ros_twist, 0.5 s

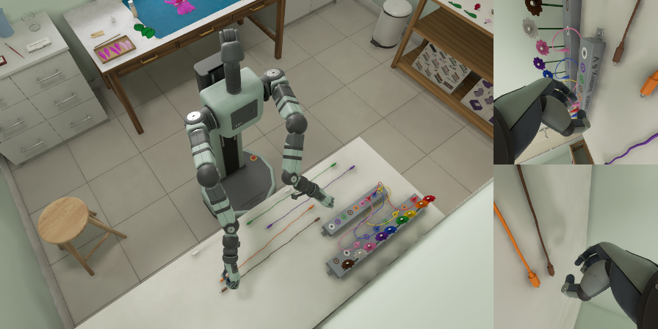R 646 -467 56, 4 -65 -76, 100 5 1, 12, tips 14 22 90, 14 57 91, 5 37 62, -9 34 55. L 611 127 86, -4 65 -76, -100 -6 0, 12, tips 14 -22 91, 15 -57 91, 5 -37 63, -9 -34 55. Base. Camera 964 -539 1570, -43 27 -86, 58 82 -3

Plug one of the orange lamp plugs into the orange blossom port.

right_twist: {linear: {x: 0.002, y: 0.002, z: 0.000}, angular: {x: 0.00, y: 0.00, z: 0.00}}
right_gripper: {position: 0.013}
right_thumb: {thumb_x: 0.000, thumb_y: 0.000, thumb_z: 0.000}
right_index: {index_x: 0.000, index_y: 0.000, index_z: 0.000}
right_middle: {middle_x: 0.000, middle_y: 0.000, middle_z: 0.000}
right_ring: {ring_x: 0.000, ring_y: 0.000, ring_z: 0.000}
left_twist: {linear: {x: 0.002, y: 0.002, z: -0.002}, angular: {x: 0.00, y: 0.00, z: 0.00}}
left_gripper: {position: 0.012}
left_thumb: {thumb_x: 0.000, thumb_y: 0.000, thumb_z: 0.000}
left_index: {index_x: 0.000, index_y: 0.000, index_z: 0.000}
left_middle: {middle_x: 0.000, middle_y: 0.000, middle_z: 0.000}
left_ring: {ring_x: 0.000, ring_y: 0.000, ring_z: 0.000}
cmd_vel: {linear: {x: -0.080, y: -0.067}, angular: {z: 0.003}}
